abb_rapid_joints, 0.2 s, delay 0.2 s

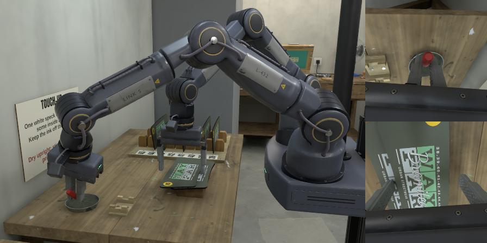R joints -49 63 -6 76 -11 56 143, 418 168 49, 0 0 -100, 100 0 0, 110. L joints 7 54 -38 57 36 65 46, 621 400 56, 22 -26 -94, 97 0 23, 12. Torso joints 471. Base. Camera 227 1068 415, 20 -95 -24, -98 -20 -1
T_ROB_R: MoveAbsJ [-49.1,62.8,-5.7,75.8,-10.6,56.2,143.1], vmax, fine, tool0;
T_ROB_R: g_MoveTo 110.0;
T_ROB_L: MoveAbsJ [7.2,54.3,-37.7,56.6,35.5,64.9,45.5], vmax, fine, tool0;
T_ROB_L: g_MoveTo 11.5;
Set_torso [471.2];
Set_base [0.0,0.0,0.0];

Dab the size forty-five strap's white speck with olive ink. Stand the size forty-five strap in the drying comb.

T_ROB_R: MoveAbsJ [-47.9,63.1,-5.5,73.2,-11.2,57.8,142.4], vmax, fine, tool0;
T_ROB_R: g_MoveTo 84.0;
T_ROB_L: MoveAbsJ [7.0,54.3,-37.8,56.6,35.4,64.9,45.7], vmax, fine, tool0;
T_ROB_L: g_MoveTo 0.5;
